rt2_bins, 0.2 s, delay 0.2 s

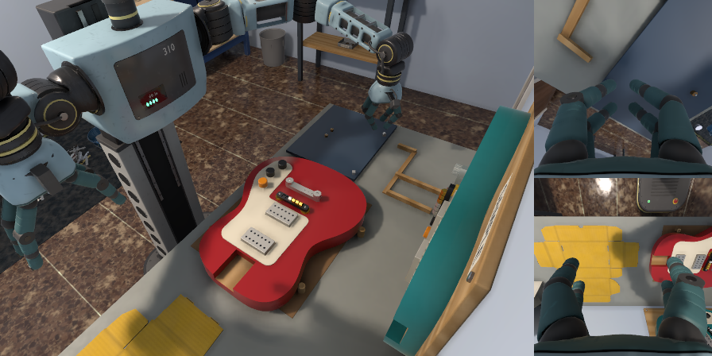R 354 -360 321, 0 0 -100, 0 100 0, 112, tips 19 -66 131, 19 66 131, -19 66 131, -19 -66 131. L 506 418 70, -2 1 -100, -78 -63 1, 17, tips 19 16 131, 19 -17 131, -19 -16 131, -19 16 131. Base. Camera 776 -415 684, -47 53 -71, 80 60 -7

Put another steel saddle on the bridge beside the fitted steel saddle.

0 128 128 128 128 128 128 0 128 128 128 128 128 128 128 128 128 128 128 128 128 128 126 128 128 128 218 128 128 128 128 128 128 128 128 128 128 128 128 128 128 128
